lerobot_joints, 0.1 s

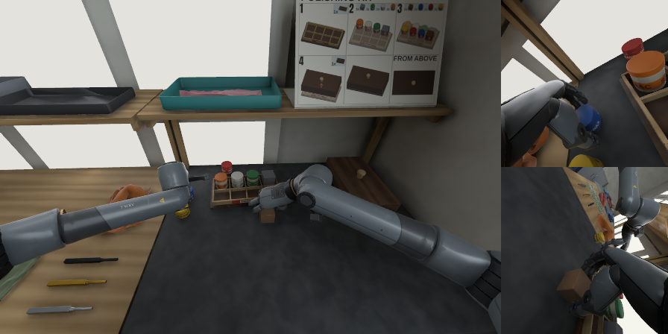R joints 44 52 -52 112 75 -50 -45, 559 -33 48, 38 8 -92, -11 99 4, 66, tips 17 5 124, 27 88 125, 6 89 124, -13 40 67. L joints 47 66 -65 105 28 -69 90, 643 278 39, 9 4 -99, -90 -43 -10, 64, tips 16 -6 124, 27 -87 125, 6 -87 125, -13 -40 67. Torso joints 577. Base. Head 3 38. Camera 136 4 565, 79 4 -62, 5 -100 0
{"right_j1.pos": 44.2, "right_j2.pos": 51.6, "right_j3.pos": -52.2, "right_j4.pos": 112.2, "right_j5.pos": 74.5, "right_j6.pos": -50.1, "right_j7.pos": -44.9, "right_grip.pos": 69, "right_thumb_x.pos": 17.0, "right_thumb_y.pos": 5.1, "right_thumb_z.pos": 123.5, "right_index_x.pos": 27.3, "right_index_y.pos": 87.5, "right_index_z.pos": 124.7, "right_middle_x.pos": 5.6, "right_middle_y.pos": 88.6, "right_middle_z.pos": 124.3, "right_ring_x.pos": -13.1, "right_ring_y.pos": 40.2, "right_ring_z.pos": 66.5, "left_j1.pos": 47.4, "left_j2.pos": 65.5, "left_j3.pos": -65.5, "left_j4.pos": 105.1, "left_j5.pos": 27.8, "left_j6.pos": -68.8, "left_j7.pos": 89.7, "left_grip.pos": 67, "left_thumb_x.pos": 16.2, "left_thumb_y.pos": -6.1, "left_thumb_z.pos": 123.7, "left_index_x.pos": 27.2, "left_index_y.pos": -87.1, "left_index_z.pos": 124.7, "left_middle_x.pos": 5.6, "left_middle_y.pos": -86.9, "left_middle_z.pos": 124.7, "left_ring_x.pos": -13.1, "left_ring_y.pos": -40.2, "left_ring_z.pos": 66.6, "t1.pos": 577.2, "forward.pos": 0.0, "left.pos": 0.0, "turn_left.pos": 0.0, "pan.pos": 2.9, "tilt.pos": 38.1}

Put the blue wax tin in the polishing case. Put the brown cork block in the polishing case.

{"right_j1.pos": 43.5, "right_j2.pos": 51.3, "right_j3.pos": -52.7, "right_j4.pos": 111.9, "right_j5.pos": 73.8, "right_j6.pos": -49.5, "right_j7.pos": -45.3, "right_grip.pos": 70, "right_thumb_x.pos": 17.1, "right_thumb_y.pos": 5.2, "right_thumb_z.pos": 123.6, "right_index_x.pos": 27.3, "right_index_y.pos": 87.7, "right_index_z.pos": 124.7, "right_middle_x.pos": 5.6, "right_middle_y.pos": 88.6, "right_middle_z.pos": 124.3, "right_ring_x.pos": -13.1, "right_ring_y.pos": 40.2, "right_ring_z.pos": 66.6, "left_j1.pos": 47.4, "left_j2.pos": 65.5, "left_j3.pos": -65.5, "left_j4.pos": 105.1, "left_j5.pos": 27.8, "left_j6.pos": -68.8, "left_j7.pos": 89.7, "left_grip.pos": 67, "left_thumb_x.pos": 16.3, "left_thumb_y.pos": -6.0, "left_thumb_z.pos": 123.7, "left_index_x.pos": 27.8, "left_index_y.pos": -87.0, "left_index_z.pos": 124.7, "left_middle_x.pos": 5.6, "left_middle_y.pos": -87.1, "left_middle_z.pos": 124.7, "left_ring_x.pos": -13.3, "left_ring_y.pos": -40.3, "left_ring_z.pos": 66.1, "t1.pos": 577.2, "forward.pos": 0.0, "left.pos": 0.0, "turn_left.pos": 0.0, "pan.pos": 2.8, "tilt.pos": 38.1}
